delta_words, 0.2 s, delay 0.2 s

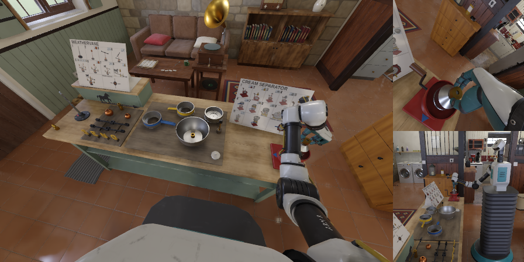R 531 538 361, -1 100 0, 99 1 -10, 28, tips 17 25 125, 24 68 126, 6 68 126, -10 43 56, -22 42 51. Base. Camera 732, 0 79 62, 100 0 0

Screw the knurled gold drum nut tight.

R right 1 up 1 near 1 ccw 51 open 11t498494500i500506500m500505500r500498505l501498504
